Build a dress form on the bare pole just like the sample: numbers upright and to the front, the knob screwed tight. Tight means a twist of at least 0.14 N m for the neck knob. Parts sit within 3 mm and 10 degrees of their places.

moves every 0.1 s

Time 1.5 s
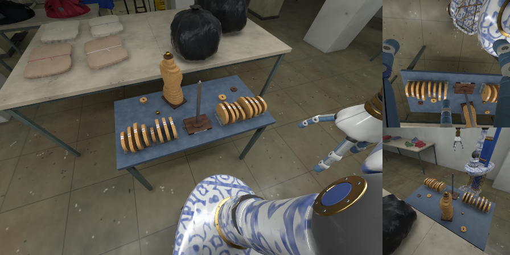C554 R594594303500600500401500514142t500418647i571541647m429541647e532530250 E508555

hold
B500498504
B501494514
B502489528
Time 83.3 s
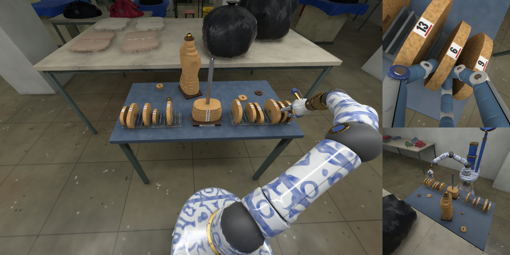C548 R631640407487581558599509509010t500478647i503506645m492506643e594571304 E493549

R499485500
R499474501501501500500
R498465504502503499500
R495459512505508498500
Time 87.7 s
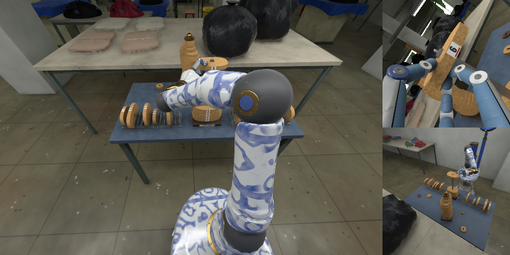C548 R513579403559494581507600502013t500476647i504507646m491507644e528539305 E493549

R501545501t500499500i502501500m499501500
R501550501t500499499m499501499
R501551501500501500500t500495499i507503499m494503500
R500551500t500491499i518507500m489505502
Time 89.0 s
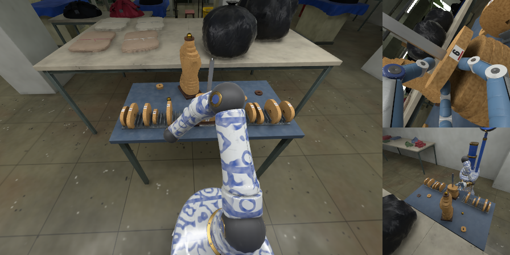C548 R513624403559494580507600503039t500472646i524514646m476512646e522563333 E493549

Rm500503501
R499500496
R497500490
R494500482m501503500e492495494
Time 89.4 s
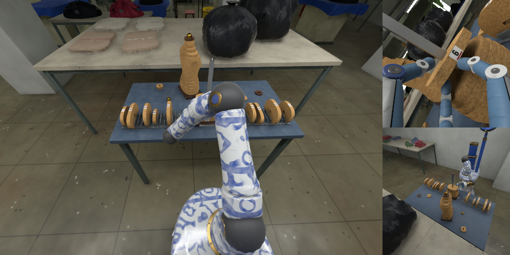C548 R512624400559494580507600502039t500472646i524514646m476514647e521562333 E493549

R492499477499499499500e486491490
R488497480498495499500e490488487
R484495488497489498500m500499500
R478493500496482497500
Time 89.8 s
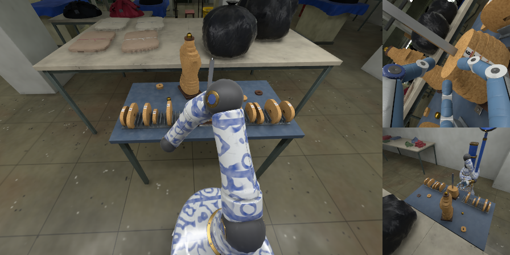C548 R505622393548495587509600500040t500472646i524514646m477515647e518557328 E493549

R473492508495478495500
R470492513494475493500m500499500e513484486
R468493515494474492500e517485487
R468494516494474492500
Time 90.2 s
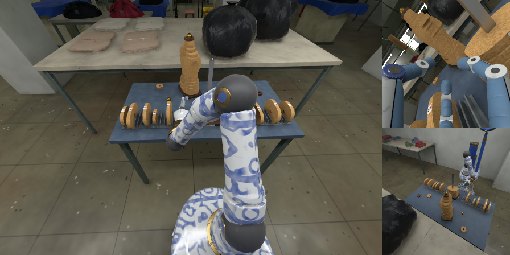C548 R491620400514501599520598497039t500472646i524514646m477514647e522551322 E493549

R466494517493473491500
R465493517493474490500
R465494517493474489500
R464496516492475488500
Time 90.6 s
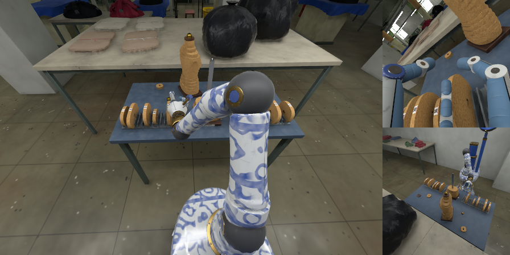C548 R475618407478512597536593497039t500472646i524514646m477514647e528546316 E493549

R464497515491476487500
R462499514491477486500
R462501513491478485500
R460503511490479484500
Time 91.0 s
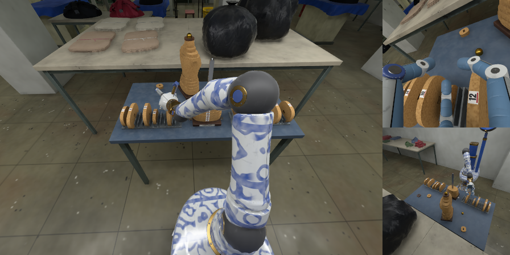C548 R457619413453532582555583500039t500472646i524514646m477514647e529546315 E493549

R459504509489480483500
R458504505489482481500
R456503500490483480500
R454502493491485479500
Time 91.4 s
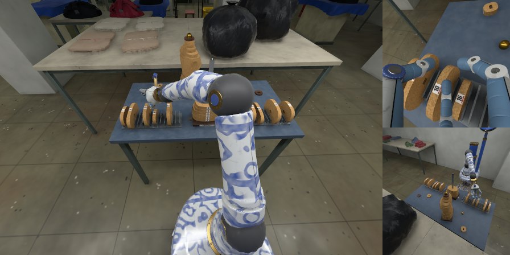C548 R437622413447558562576564506039t500472646i524514646m477514647e519548317 E493549

R455501487492489477500e442509489
R454500481495493475500e440513484
R455502477497497474500e438520483
R455504473500501474500
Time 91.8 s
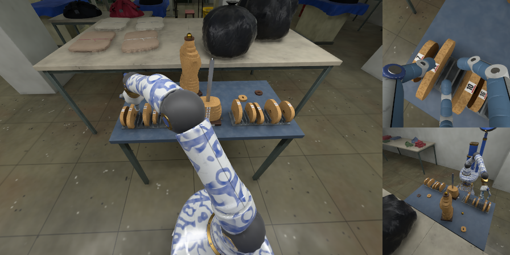C548 R418624404467579552594533511039t500472646i524514646m477514647e493554312 E493549

R457506471503504474500
R461510475505505477500
R468514482505506482500
R482514491504504489500
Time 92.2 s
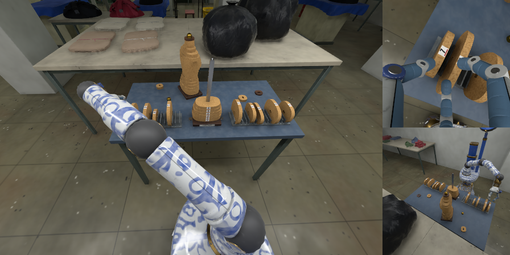C548 R404628395495581558600502505039t500472646i524514646m477514647e471571306 E493549

R493512497
R498507500
hold
hold
hold
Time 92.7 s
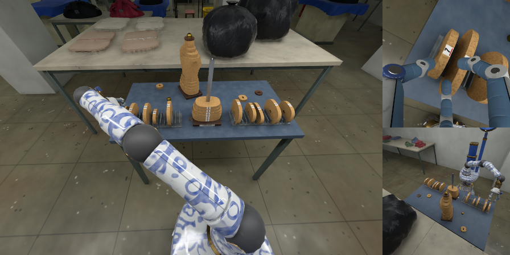C548 R403631395497581559600500505039t500472646i524514646m477514647e467575306 E493549

R500506503500501500500
R500513505
R500519506
R500520505
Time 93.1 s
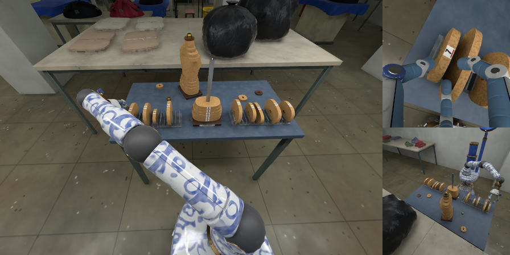C548 R403636397498581559600500504039t500472646i524514646m477514647e467578307 E493549

R500518504
R500514504
R501508502
hold
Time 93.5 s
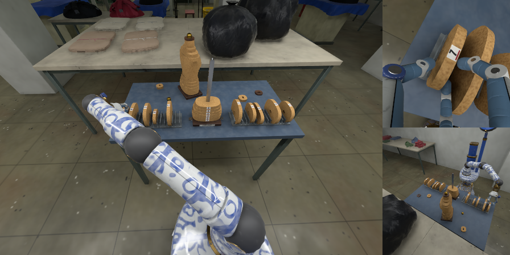C548 R403642398498581559600500504039t500472646i524514646m477513647e466581308 E493549

hold
Rt500502500i498499500m503499500
R500500500500500500500t500504500i497498500m505498500
Rt500504500i497498500
Rt500504500i497498500m505498500
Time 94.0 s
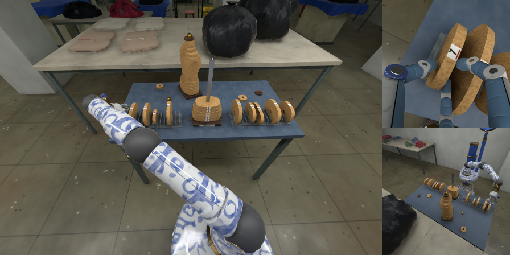C548 R403642398498581559600500503032t500476646i521513646m481511647e466581308 E493549

R500499500t500504500i497498500m505498500
Rt500504500i497498500m505497500
Rt500502500i496498500m502498499
Rt500499500i496498500m500499499
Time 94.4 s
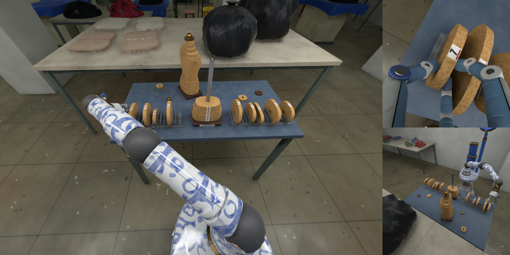C548 R403642398498581559600500504025t500478647i518511646m485510647e466581308 E493549

Ri496497500
Ri496497500m499500500
Ri496497500
Ri498498500
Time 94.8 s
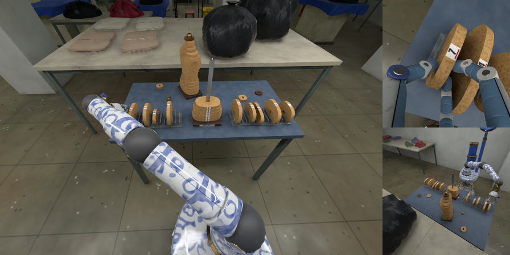C548 R403642398498581559600500504023t500477647i514509647m484510646e466581308 E493549

Rt500508497i492495496m508495496
R500499500t500516493i484490489m517490490
R500493500t500521490i479487484m522486485
R501484500i485487488m515488489
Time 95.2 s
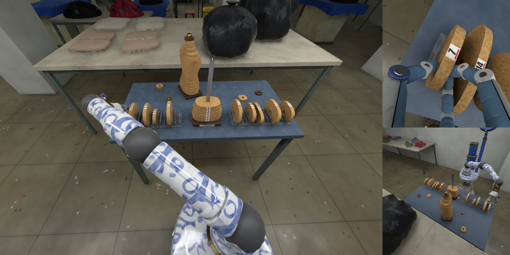C548 R403641398498581559600500504011t500479646i506507643m493507642e466581308 E493549

R503473501500499502500t500521490i489487492m510488493
R506465503501499505500i490487492m509488493
R512462510502498511500t500520490i490486491m509487493
R518464518502496518500
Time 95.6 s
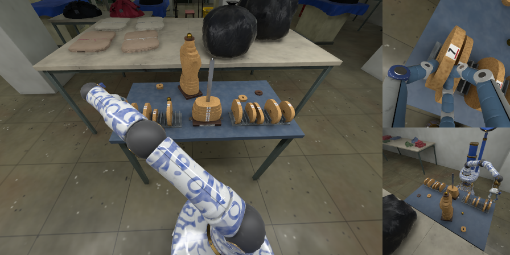C548 R405627400490579560599509506011t500479646i505507643m493507643e472571307 E493549

R525471528503497524500i491485491m509486492
R530478536504499527500
R535485538506501527500i492484491m508486492
R540489537508504526500
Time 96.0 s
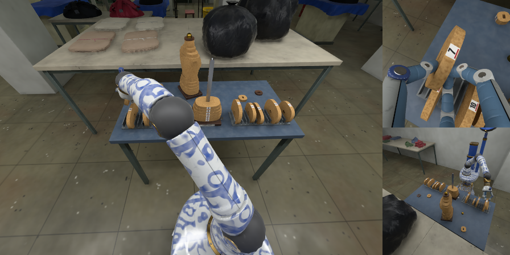C548 R417617415461566564589544509010t500479646i506507643m494507643e489556311 E493549

R543490532510508525500i493484492m507486493
R545488525511511524500
R546483515512514522500t500521489m506486493
R547477507511516520500
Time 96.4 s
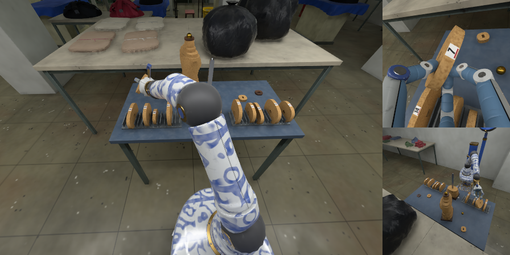C548 R436610426454538580569572505010t500478646i506506643m494506643e502550312 E493549

R548471500511517518500i494484492m505486494e505484478
R550467495511519516500
R549465490511520515500t500522489i495483492m504486494
R549465489510521514500
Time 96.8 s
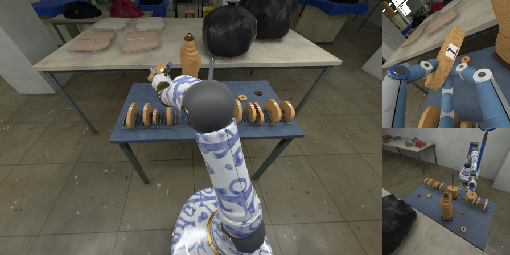C548 R458595424471514595550587502010t500478646i506506643m494506643e506543302 E493549

R548464487509522513500i496483493m503486495
R547464485509523512500
R546464484509523512500
R546465483509523512500t500523488i497483493m502485495
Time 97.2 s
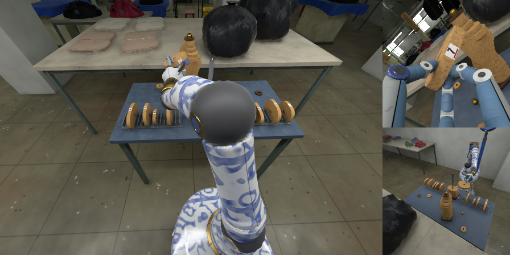C548 R481579418503498600533594501010t500478646i506506643m493506643e510538293 E493549

R546466482508524512500
R545467481507525512500
R543471481505526512500
R541478481504525512500
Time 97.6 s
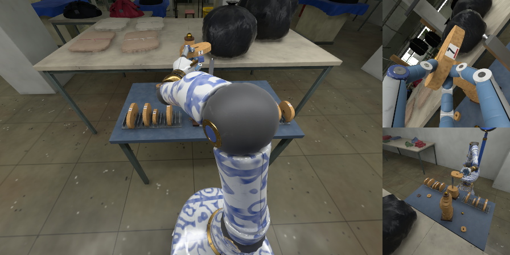C548 R502565409539492592517599502010t500478646i506506643m493506643e514535287 E493549

R532490484503521510500
R522501489501516507500
R511507495500509504500
R503509499501504502500
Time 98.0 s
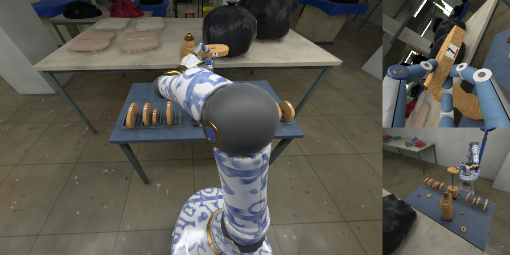C548 R514564403560495580506600501011t500478646i506506643m493506643e513535288 E493549

R500506500
hold
hold
hold
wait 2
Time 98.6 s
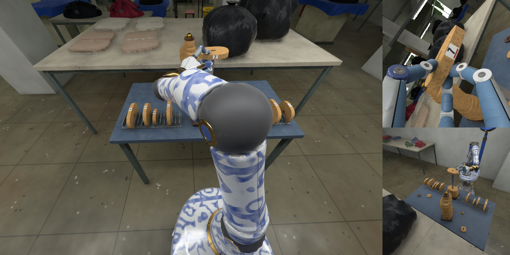C548 R514566403561495579506600502011t500478646i506506643m493506643e512536289 E493549

R500501501
R499502501500501502500
R499504501500502503500t500524487i497484494m501485495
R499505500
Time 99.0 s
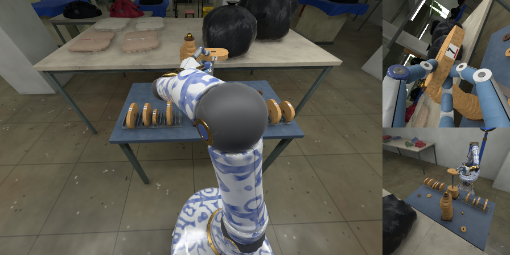C548 R514567404563496578503600502011t500478646i506506643m493506643e511536290 E493549

R500505500500501501500t500520490i485489488m514490489
R500505500
R500505501
R500505500
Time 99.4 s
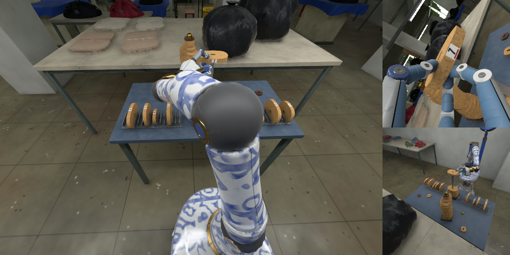C548 R514570404563497577502600502010t500478646i505507643m494507643e510537290 E493549

R500505500
R500505500
R500505500
R500505500
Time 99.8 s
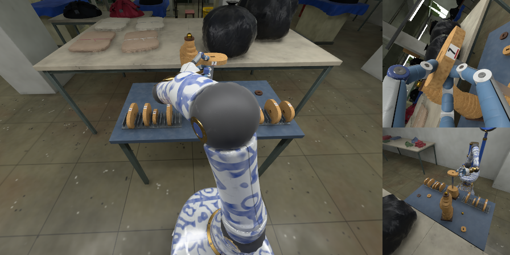C548 R513572404563497578503600502010t500478646i505507643m494507643e509537291 E493549

R500505500
R500504500t500520491i487487489
R500503500
Ri486488489
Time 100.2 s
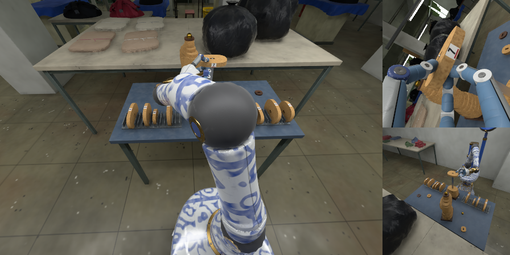C548 R513574404563497578503600502010t500478646i505507643m494507643e509538292 E493549

hold
hold
R500503499t500511495i492493494m508494494
R500510499t500501500i499499500m501499500
R500523499500500501500t500499500i501500500m499500500
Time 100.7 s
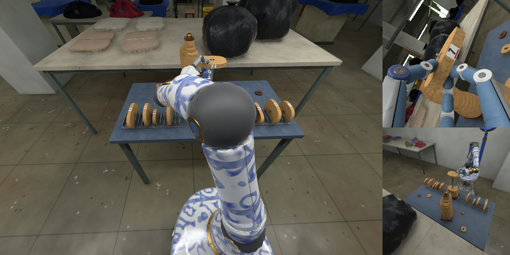C548 R513576404563497578503600502012t500478647i505507643m493507643e508538292 E493549

R500535500t500499500i501501500m499501500
R500544500t500499499i502501499m499501499e481512513
R499549500499500500500t500498500i502501500m498501500
R499551500t500493499i512505501m489505501
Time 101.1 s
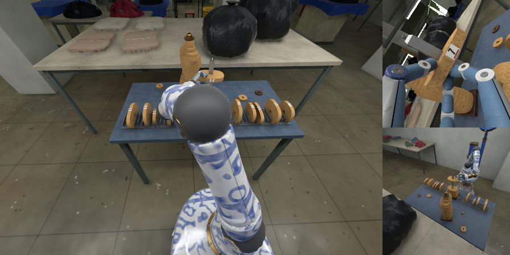C548 R513594403563497578502600502017t500475647i508509643m492509643e501543298 E493549

R501551501t500494500i515505503m487505503
R501549500t500497500m488504503
R500544500t500502500i507502502
R500531500i504501501m496501501
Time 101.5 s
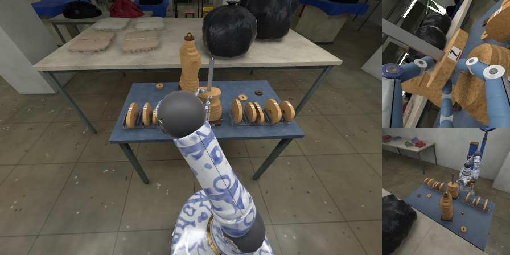C548 R513615403563497578502600502038t500471646i522514646m479513646e492552307 E493549

R500518500
R500507500
R500502500
R500500500
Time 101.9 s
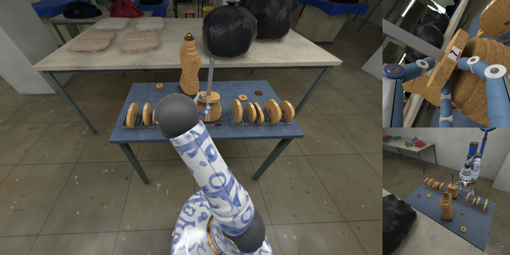C548 R513619403563497578502600502039t500472646i524514647m477513646e490555310 E493549

Rm499501500
hold
R500500499
R498500495m499502501
R496500490
R494499482
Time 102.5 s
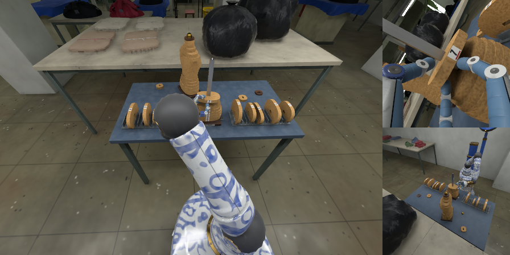C548 R513620401563497578502600502040t500472646i524514647m476514647e490554308 E493549

R494499475498500499500
R498497474493501496500
R504496478488502493500m500499499
R515495487482502490500
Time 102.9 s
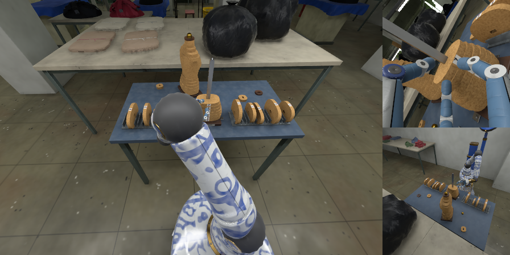C548 R512619391563501577508599492040t500472646i524514647m476514647e492549302 E493549

R524496496478501487500
R531497501477500485500
R534497504477498484500
R538497506478496483500
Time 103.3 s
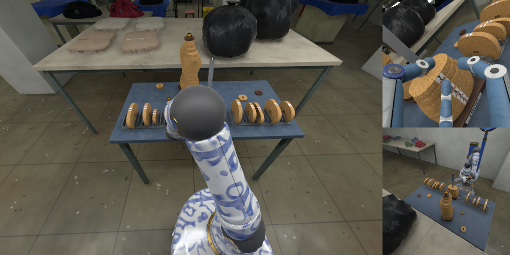C548 R524618390565513575529587460040t500472646i524514647m476514646e502543299 E493549

R540498508478495483500
R541498510479494483500
R543498512480493482500
R546499515480492482500
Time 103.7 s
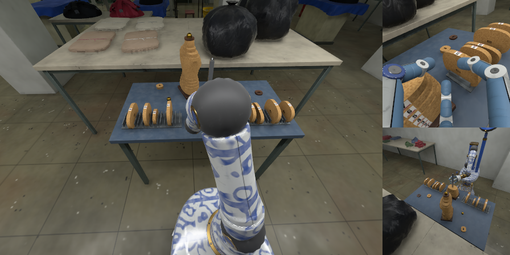C548 R542617395563521575553559439040t500472646i524514647m476514646e510540299 E493549

R546501517480491483500
R547502520480490483500e511501509
R548503523480489483500
R547507527480489484500
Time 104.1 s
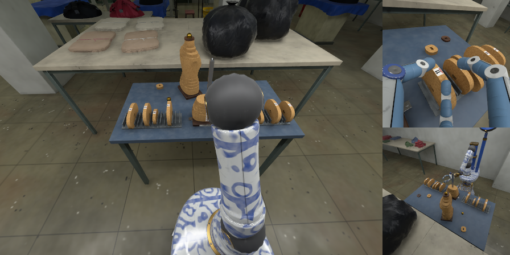C548 R563619404559528576573522435040t500472646i524514647m476514646e516540303 E493549

R547510529480488485500
R544513531479487487500
R541514530478486490500
R535514524477486494500
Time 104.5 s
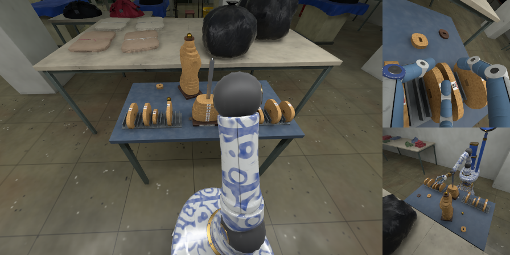C548 R582625417552542575585487448040t500472646i524514647m476514646e522546315 E493549

R527512516476486498500
R517506502477485503500
R509499488479484508500
R502491474483483513500
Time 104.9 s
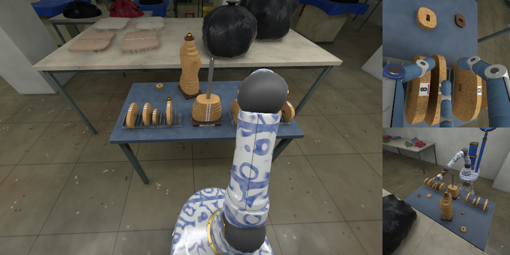C548 R590630419535567565594476475040t500472646i524514647m476514646e537545315 E493549

R497487465487482516500
R495489465491483516500
R494496471495485515500
R496503484498491510500
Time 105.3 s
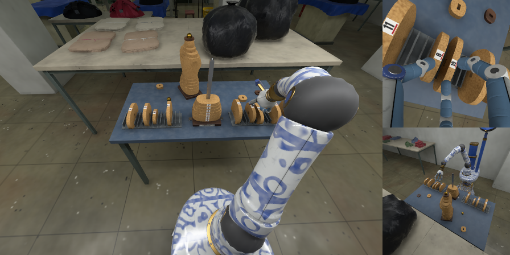C548 R587627404504581559600495500040t500472646i524514647m476514646e553541301 E493549

R498505495500496506500
R498505500
hold
hold
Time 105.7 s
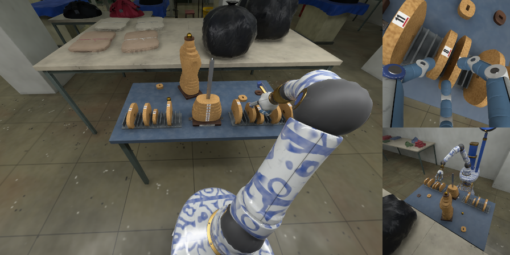C548 R587628403498581559600500504040t500472646i524514647m476514646e555541300 E493549

hold
R501505502499500500500
R501511503
R501514503
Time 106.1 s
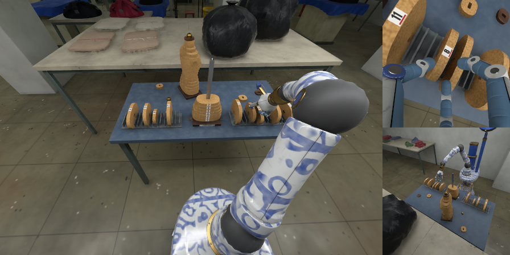C548 R587632403498581558600500504040t500472646i524514647m476514646e556542302 E493549

R501515503
R500517504
R500516504
R500513503
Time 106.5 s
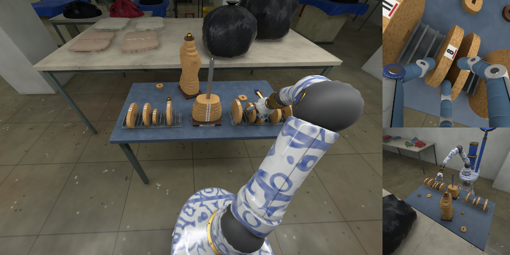C548 R587639405498581558600500504040t500472646i524514647m476514646e559545305 E493549

R500511502
hold
R500502500m500501501
hold
Rt500504500i496497500m504499500
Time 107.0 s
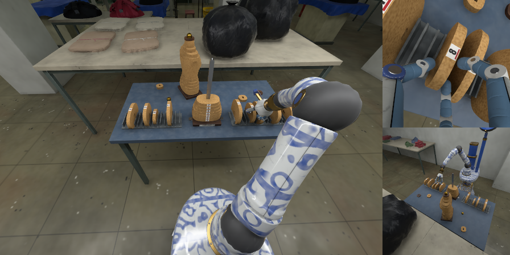C548 R587641405498581558600500504039t500472646i524514647m476513647e560546306 E493549

Rm505498500
Rt500504500i496497500m505498500
Rt500504500i495498500m504498500
Rt500504500i495498500m504497500
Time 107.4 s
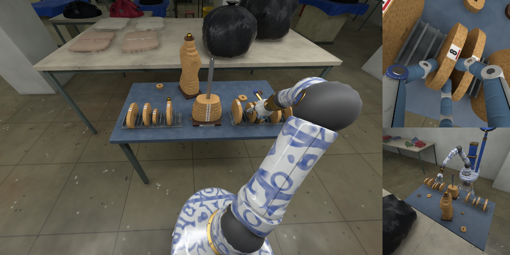C548 R587641405498581558600500504029t500477646i519511647m481511647e560546306 E493549

Rt500504500i495497500m504497500
Rt500499500i495497500m504497500
Ri495496500m500500499
Ri495496499
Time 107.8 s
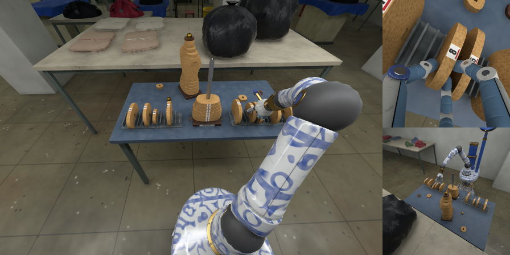C548 R587641405498581558600500504023t500477647i514509647m484509647e560546306 E493549

Ri494496499m499501500
Rt500505498i495496497m505497498
Rt500513495i487492492m515491493
Rt500520491i481487486m522487487
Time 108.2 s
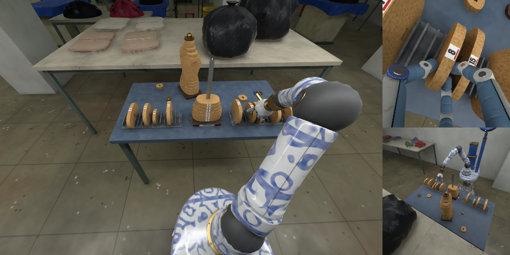C548 R587641405498581558600500504016t500478646i509508646m488508645e560546306 E493549

Rt500521490i482486485m518488488
R500496500t500521489i486485488m512488491
R500489500i487485489
R500478501t500520490i488485489
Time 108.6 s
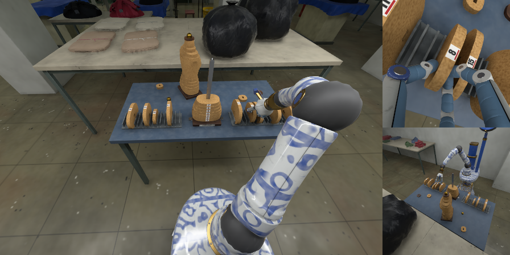C548 R587639405498581558600500504010t500479646i505507644m493507643e559545305 E493549

R499467503500501500500i488484489m511487491
R496461511502505499500
R492460522504510497500i489483489m510487491
R488465536508515496500
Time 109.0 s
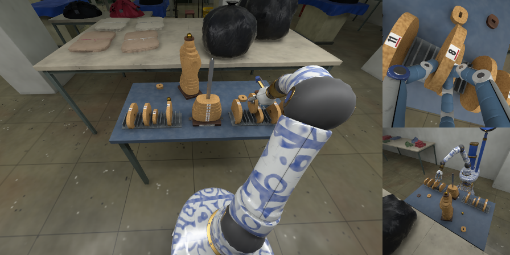C548 R585623411504579561600498496010t500478646i505507644m493507643e551542304 E493549

R486471548513519496500i490483490m509486492
R485480553517520496500
R484487552521519497500
R483490544524517499500i492482490m508487492
